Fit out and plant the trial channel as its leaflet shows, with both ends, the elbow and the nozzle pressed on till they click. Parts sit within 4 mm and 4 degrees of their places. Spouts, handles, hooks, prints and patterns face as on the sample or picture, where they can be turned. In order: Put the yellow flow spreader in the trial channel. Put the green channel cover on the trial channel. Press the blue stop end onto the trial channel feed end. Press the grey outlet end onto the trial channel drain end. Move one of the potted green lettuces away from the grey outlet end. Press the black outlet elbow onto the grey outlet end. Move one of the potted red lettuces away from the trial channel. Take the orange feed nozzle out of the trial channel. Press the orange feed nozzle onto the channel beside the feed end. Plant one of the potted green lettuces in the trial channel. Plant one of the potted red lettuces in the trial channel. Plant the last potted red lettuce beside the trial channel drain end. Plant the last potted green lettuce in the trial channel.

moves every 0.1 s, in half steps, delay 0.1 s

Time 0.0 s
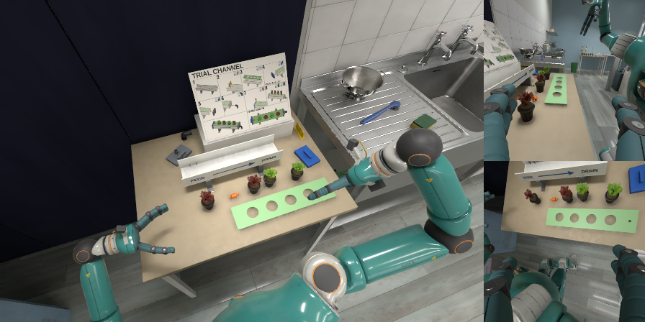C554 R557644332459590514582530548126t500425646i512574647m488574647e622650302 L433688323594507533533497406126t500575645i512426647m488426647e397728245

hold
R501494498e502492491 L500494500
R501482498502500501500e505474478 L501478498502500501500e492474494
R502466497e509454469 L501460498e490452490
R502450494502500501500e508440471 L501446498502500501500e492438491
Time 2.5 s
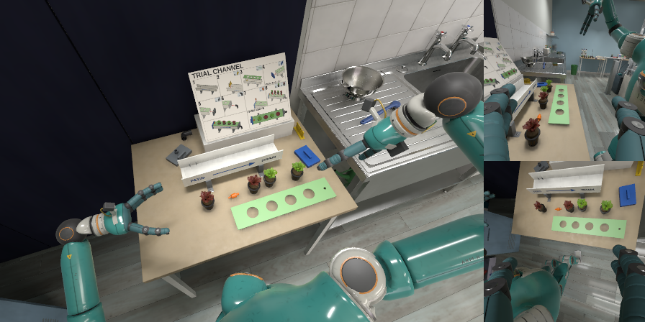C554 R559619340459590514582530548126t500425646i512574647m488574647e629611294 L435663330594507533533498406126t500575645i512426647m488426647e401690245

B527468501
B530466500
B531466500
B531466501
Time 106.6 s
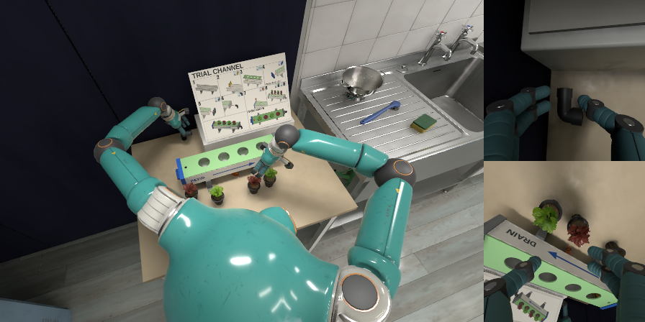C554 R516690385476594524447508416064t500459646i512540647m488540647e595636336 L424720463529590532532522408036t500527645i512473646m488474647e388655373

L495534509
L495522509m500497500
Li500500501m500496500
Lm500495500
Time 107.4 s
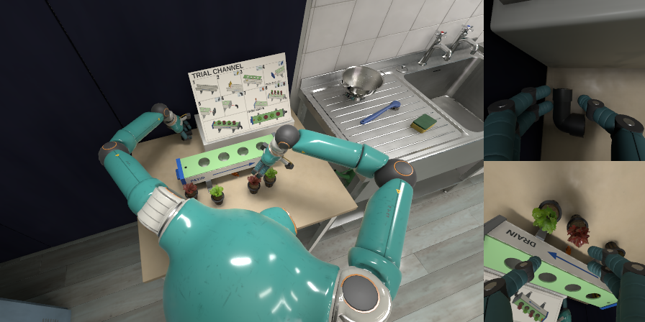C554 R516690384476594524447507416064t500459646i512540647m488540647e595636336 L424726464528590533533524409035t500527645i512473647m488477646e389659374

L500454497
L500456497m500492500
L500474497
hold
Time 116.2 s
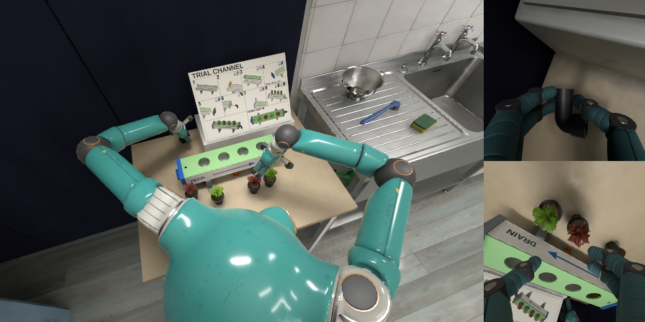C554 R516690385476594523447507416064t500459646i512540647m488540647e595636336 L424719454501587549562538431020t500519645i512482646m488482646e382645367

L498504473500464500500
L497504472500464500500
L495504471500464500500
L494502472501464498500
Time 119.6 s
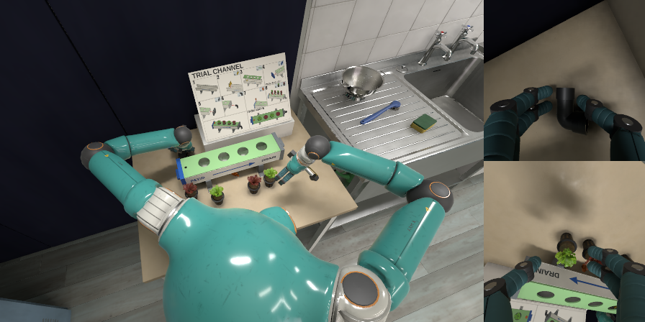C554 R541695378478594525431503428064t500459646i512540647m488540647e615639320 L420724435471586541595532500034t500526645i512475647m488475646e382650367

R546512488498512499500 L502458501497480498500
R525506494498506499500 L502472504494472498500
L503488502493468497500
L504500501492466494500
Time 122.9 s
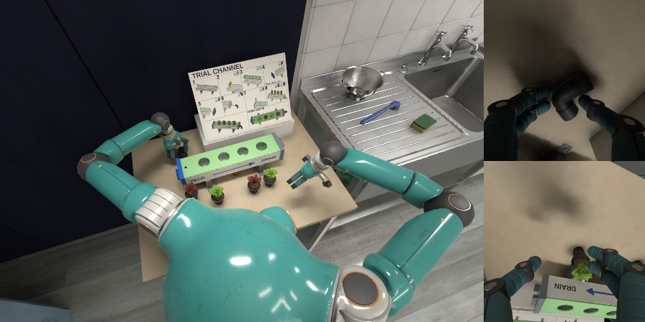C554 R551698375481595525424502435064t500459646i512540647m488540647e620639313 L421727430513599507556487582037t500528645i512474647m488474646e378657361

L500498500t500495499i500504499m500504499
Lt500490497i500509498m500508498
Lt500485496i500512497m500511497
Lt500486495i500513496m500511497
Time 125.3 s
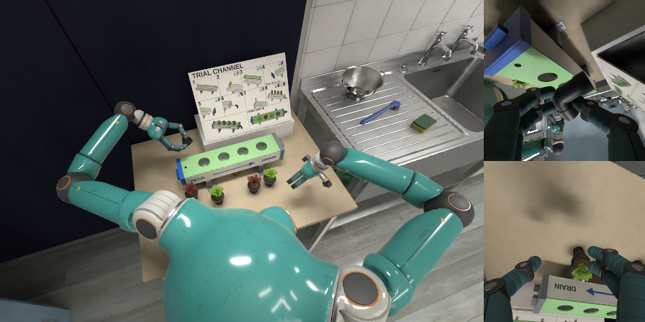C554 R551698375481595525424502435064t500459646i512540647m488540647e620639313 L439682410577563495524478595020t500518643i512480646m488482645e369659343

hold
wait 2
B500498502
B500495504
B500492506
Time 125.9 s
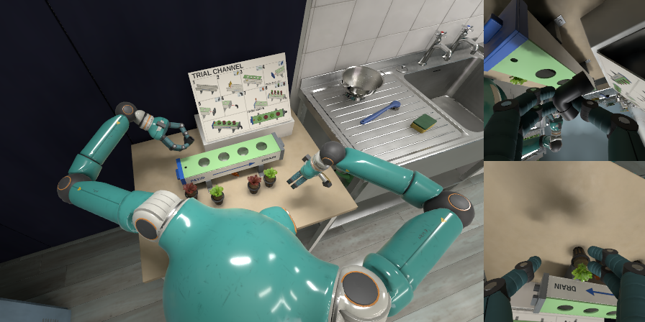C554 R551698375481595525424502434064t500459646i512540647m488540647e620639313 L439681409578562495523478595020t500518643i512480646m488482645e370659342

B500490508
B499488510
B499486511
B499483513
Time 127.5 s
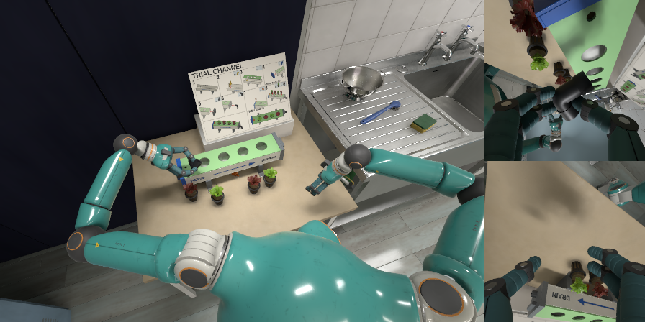C554 R567698369476595520440502420064t500459646i512540647m488540647e647639323 L450681379578562512503478598020t500518643i512480646m488482645e396659299

B499462530
B499461531
B500461531
B500460531
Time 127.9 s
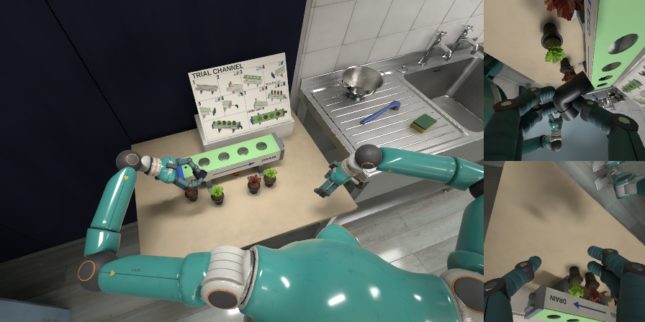C554 R574698367474595518448502415064t500459646i512540647m488540647e658639329 L456681367576562519494478597020t500518643i512480646m488482645e410659282

B499460532
B499460532
B499459532
B500460532
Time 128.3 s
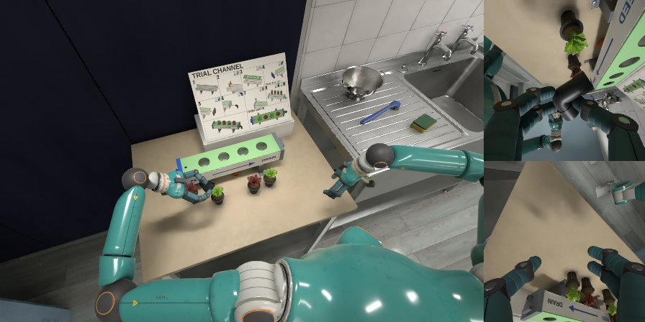C554 R581698367472595515456502410064t500459646i512540647m488540647e668639336 L464681355574562526485478596019t500518643i512480646m488482645e426659266

Lt500466480i500533483m500529486 B500460532
B500461531
B499462530
B499462530
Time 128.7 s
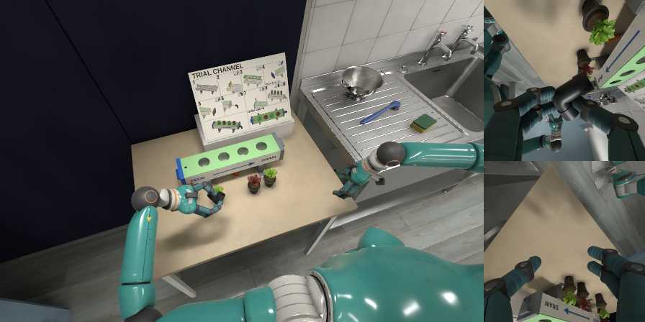C554 R589698367471595513465502406064t500459646i512540647m488540647e678639345 L474681344571562533475478594019t500518643i512480646m488483645e444659251

B499463529
B499464528
B499465528
B500467526
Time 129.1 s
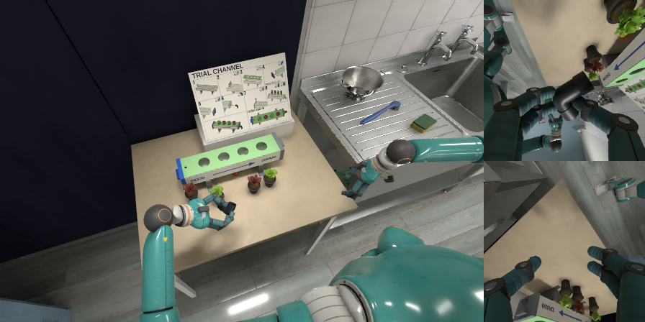C554 R595698367470595510473502404064t500459646i512540647m488540647e687639353 L483681334568562539467478592019t500518643i512480646m488483645e462659239

B500468525
B499470524
B499472523
B500474521
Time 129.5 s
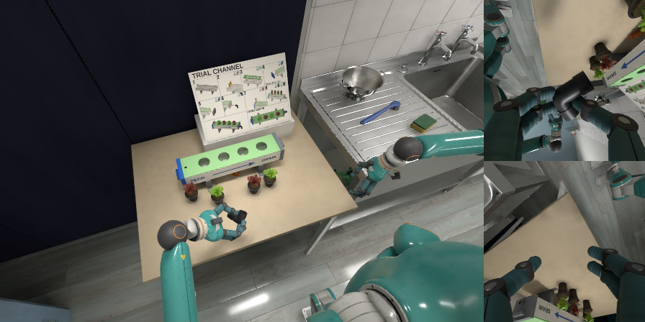C554 R601698368469595508481502402064t500459646i512540647m488540647e694639362 L492681327565562544460478589019t500518643i512480646m488483645e478659230

B500475519
B499478518
B499480516
B499482514
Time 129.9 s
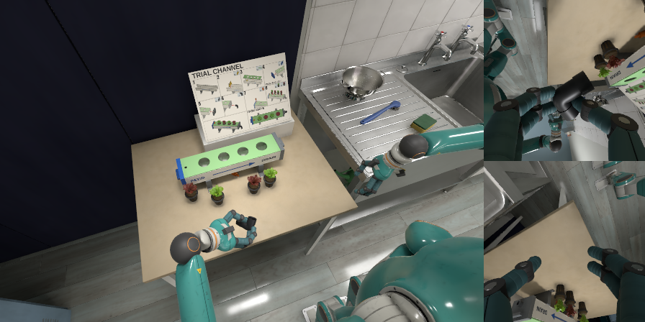C554 R606698369469595506487502401064t500459646i512540647m488540647e698639368 L499681321562562548455478587019t500518643i512480646m488483645e491659224

B500483513
B500486511
B500489509
B499491507
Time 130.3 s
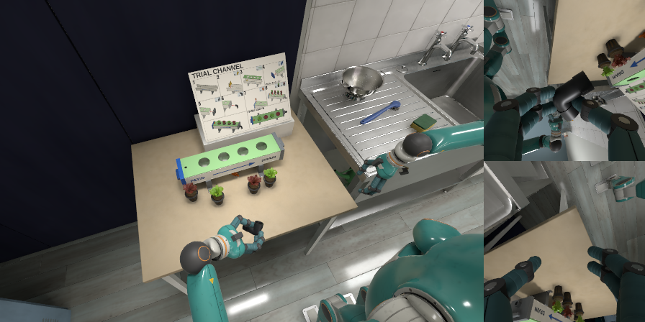C554 R609698370469595505491502400064t500459646i512540647m488540647e701639373 L504681318560562550451478585019t500518643i512480646m488483645e500659221

B499494505
B500496503
hold
hold
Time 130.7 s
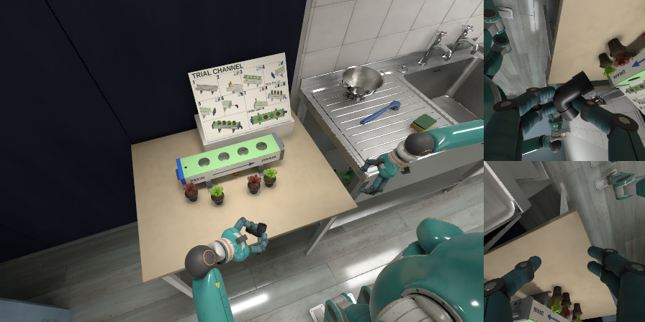C554 R610698370469595504492502400064t500459646i512540647m488540647e703639375 L506681316559562551450478584019t500518643i512480646m488483645e503659219

hold
L498500499501500498500
L500500500
Lt500466482i500534483
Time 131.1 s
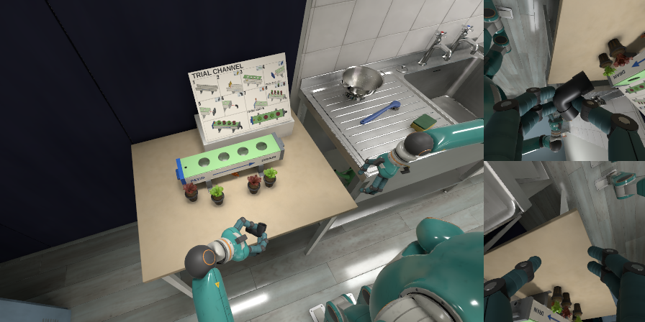C554 R610698370469595504492502400064t500459646i512540647m488540647e703639375 L506681316559562551450478584019t500518643i512480646m488483645e503659220

hold
hold
Lt500465480i500533483m500528486
hold
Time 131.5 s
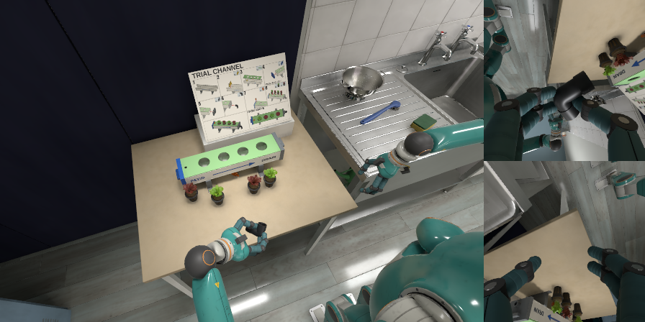C554 R610698370469595504492502400064t500459646i512540647m488540647e703639375 L506681316560562552450478584020t500519644i512481646m488483645e504659220

L503498502501500498500
L518492519503496490500
L534488537508492481500
L548486556510490475500
L554486566512486469500
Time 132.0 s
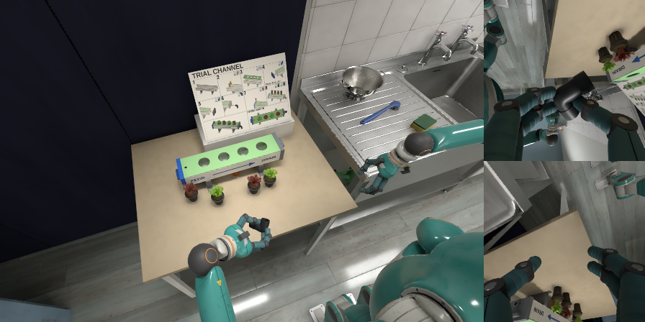C554 R610698370469595504492502400064t500459646i512540647m488540647e703639375 L510680321562556555446480582019t500519644i512481646m488483645e503661221

L558488572511484468500
L555492575511484468500
L556494578511484468500
L554498579511482468500
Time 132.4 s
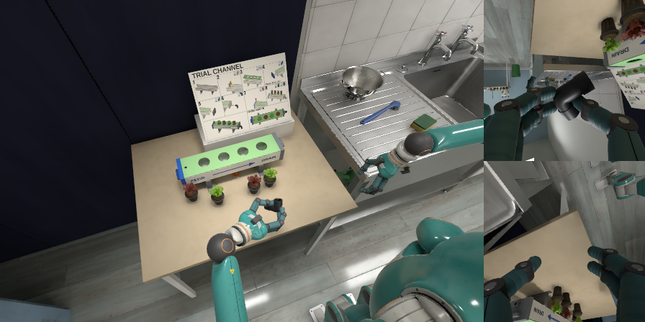C554 R610698370469595504492502400064t500459646i512540647m488540647e703639375 L522677336567536565434488574019t500519644i512481646m488483645e503669227

L553502581511480468500
L552504580509478469500
L550506578507478469500
L547510579507478469500
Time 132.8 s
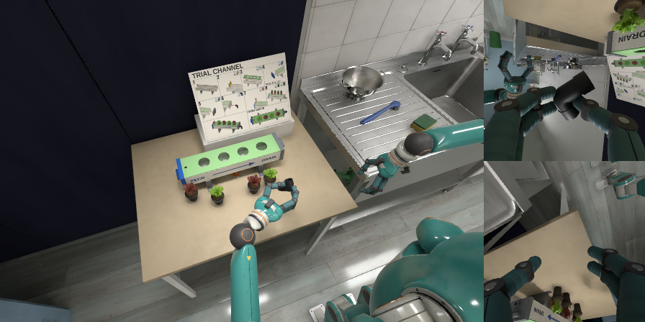C554 R610698370469595504492502400064t500459646i512540647m488540647e703639375 L534677354563515576423500564019t500519644i512481646m488483645e505680235

L543512581505476471500
L540514581505476471500
L537518578502476471500
L536524577502474471500
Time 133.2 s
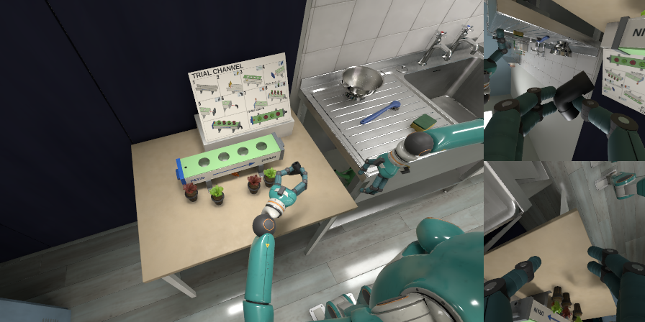C554 R610698370469595504492502400064t500459646i512540647m488540647e703639375 L543678371551499586415516551019t500519644i512481646m488483645e509689247

L530526575501472473500
L525530574501474473500
L518534571500474474500
L513538570498472473500
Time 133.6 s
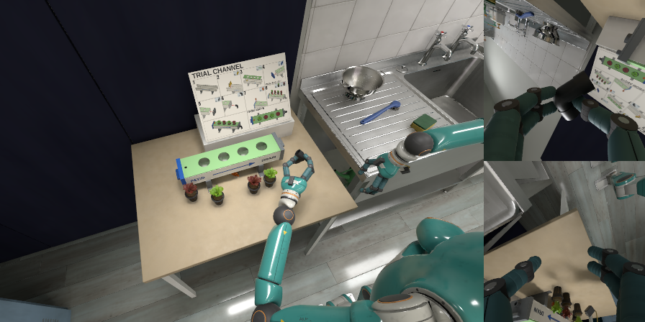C554 R610698370469595504492502400064t500459646i512540647m488540647e703639375 L549684388532488594412533534019t500519644i512481646m488483645e513696260

L509540566498472473500e544532561
L506544563497472475500e555536556
L499544558497472475500
L496546556496474473500
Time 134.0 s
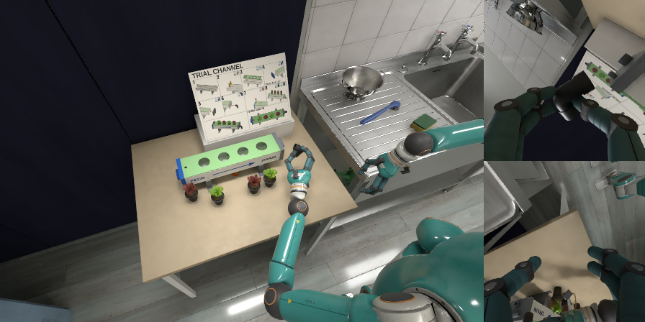C554 R610698370469595504492502400064t500459646i512540647m488540647e703639375 L551692403510484598415551516019t500519644i512481646m488483645e524704273

L493548551494472475500
L491546549494472475500
L491544549494472475500
L490544548494472475500
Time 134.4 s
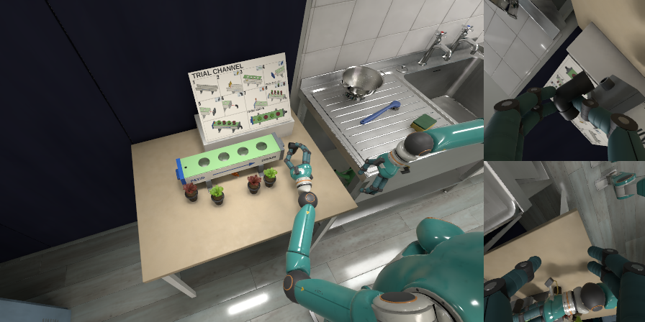C554 R610698370469595504492502400064t500459646i512540647m488540647e703639375 L549702414487488598425566498019t500519644i512481646m488483645e540711284

L489540545494474475500
L490538541493476477500
L487534533494480482500
L483528525496486486500
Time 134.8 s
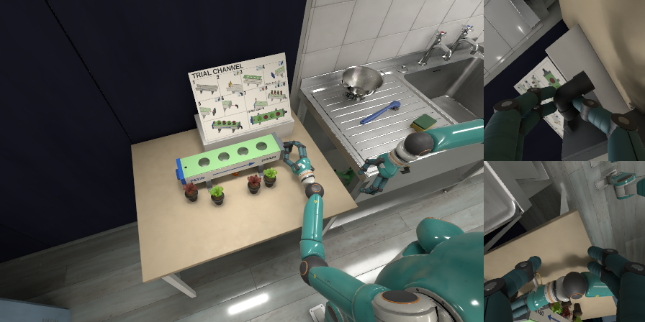C554 R610698370469595504492502400064t500459646i512540647m488540647e703639375 L547711424466496594441578482019t500519644i512481646m488483645e554712295

L487516513
hold
hold
hold
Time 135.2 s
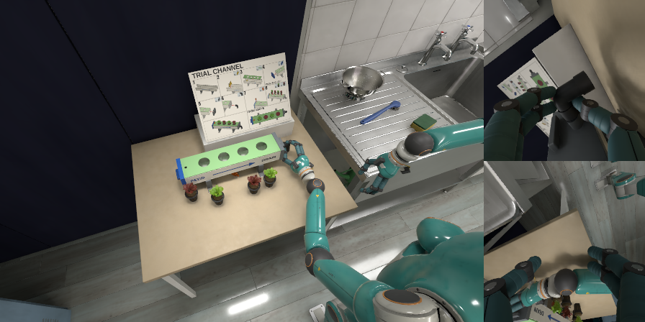C554 R610698370469595504492502400064t500459646i512540647m488540647e703639375 L545715428461500592446581478019t500519644i512481646m488483645e558710299

L503500493500502503500
L512498489499504504500
L505498491499504504500
L494498495
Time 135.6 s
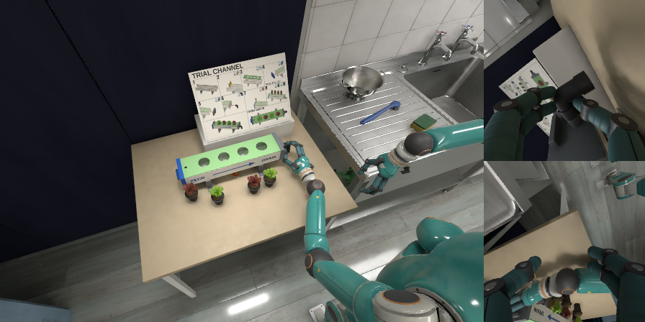C554 R610698370469595504492502400064t500459646i512540647m488540647e703639375 L546715426462499592445580478019t500519644i512481646m488483645e558711298

L488500496
L490500497e485498496
L494500498
hold
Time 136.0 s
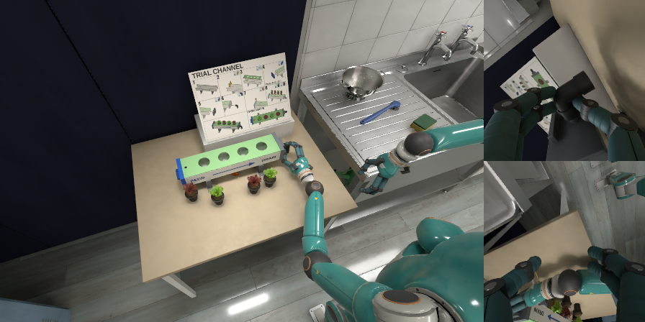C554 R610698370469595504492502400064t500459646i512540647m488540647e703639375 L544715425462499593444580478019t500519644i512481646m488483645e555711297

hold
L494500498502500501500
L487500497
L484500495503500500500
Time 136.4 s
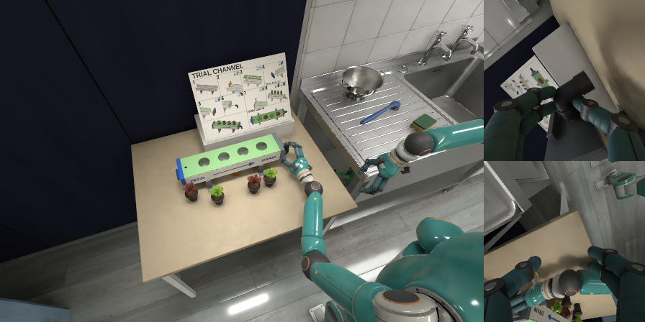C554 R610698370469595504492502400064t500459646i512540647m488540647e703639375 L543715425463498593444580479019t500519644i512481646m488483645e555711297

L485496496
L487492497
L484490495
L481488495
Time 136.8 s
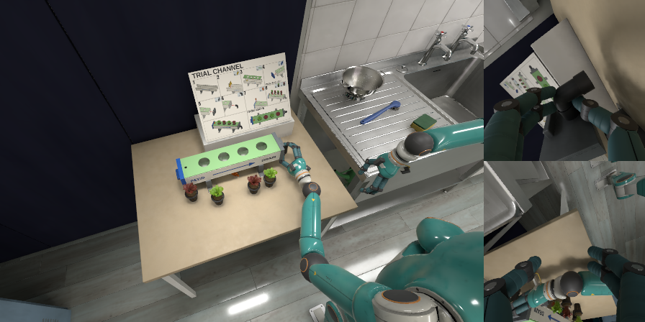C554 R610698371469595504492502400064t500459646i512540647m488540647e703639375 L542715424463498593444580480019t500519644i512481646m488483645e553711296

L478486495m500527487
L478486495
L478486495t500464477i500531485
hold
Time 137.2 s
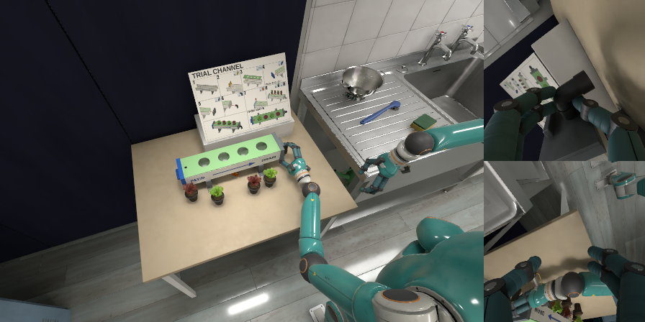C554 R610698371468595504492502400064t500459646i512540647m488540647e703639375 L542715424464499593444580480019t500519644i512481646m488484645e553711295

hold
L475484493505496504500
L471482492
L471480492
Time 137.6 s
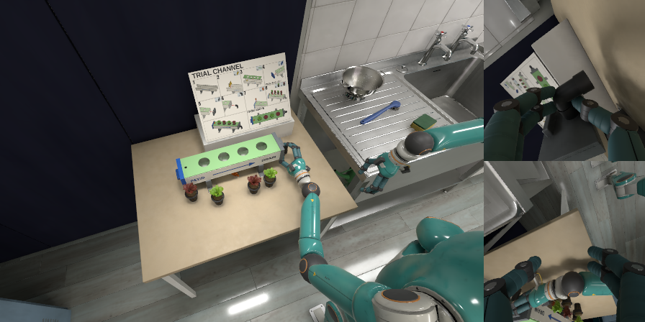C554 R610698371468595504492502400064t500459646i512540647m488540647e703638375 L542715424465498593444580481019t500518643i512481646m488483645e553711295

hold
hold
L466482491509494505500
L463482488511494506500
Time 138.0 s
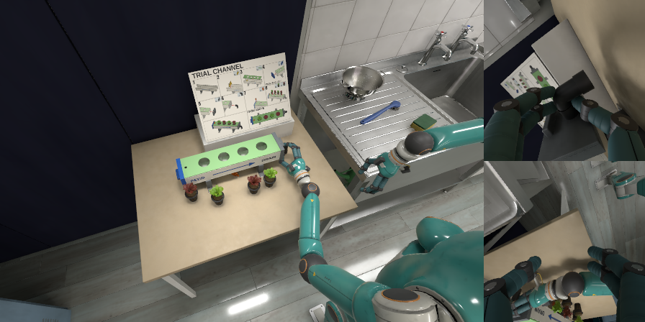C554 R610698371468595504492502400064t500459646i512540647m488540647e703638375 L542715424465497594444580481019t500518643i512480646m488484645e552711294

L463480488509494505500
hold
hold
L477484494
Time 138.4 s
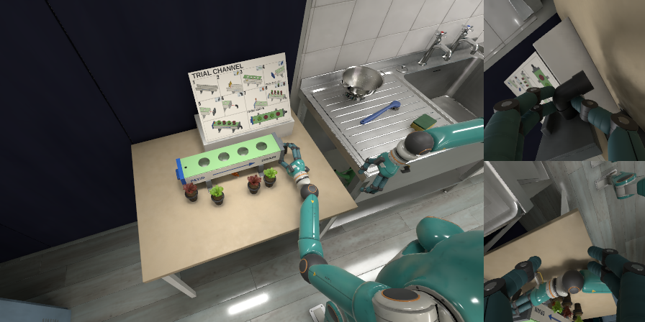C554 R610698371468595504492502400064t500459646i512540647m488540647e703638375 L541715424465494594442580484019t500517643i512480646m488483645e552711294

L487488497
L496494499
L502498501
L502498501
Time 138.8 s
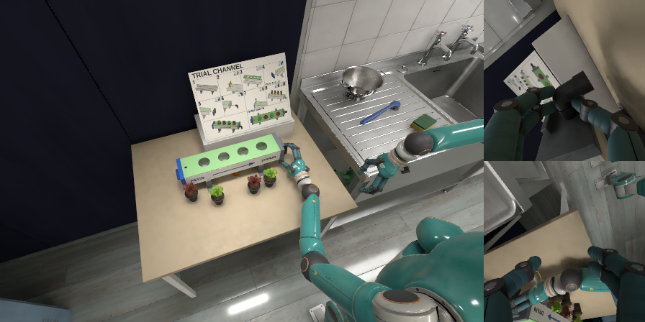C554 R610698371469595504493502400064t500459646i512540647m488540647e702638375 L541715424463492593442580483019t500517643i512480646m488483645e554711296

hold
L500498500
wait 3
L503498500t500481492i500517494m500515494
Lt500501500i500501500m500501500
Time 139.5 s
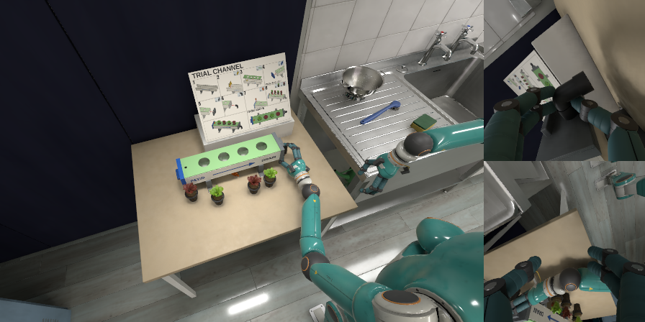C554 R610698370469595504492502400064t500459646i512540647m488540647e702639375 L541715424462492592442580483019t500517643i512480647m488483645e554711296

Lt500501500i500499500m500499500
Lt500502500i500498500m500498500
hold
L503498500498500499500
L504496498493500497500i500499500
L507494491488500496500
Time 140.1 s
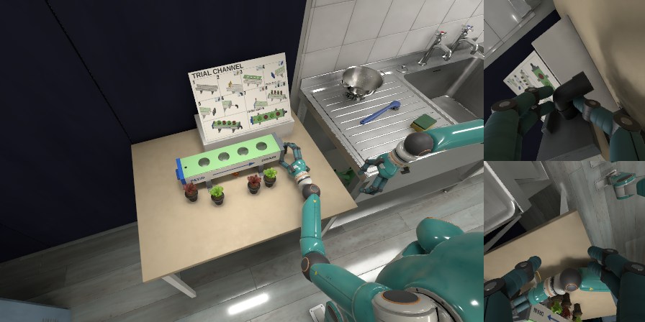C554 R610698370469595504492502400064t500459646i512540647m488540647e703639375 L542715424462493592443580482025t500521643i512477647m488480646e554711296

L522488459491500495500
L536476432498498493500t500499499
L537448437505494484500t500501500m500498500
L532416459512488476500t500503502i500499500m500497501
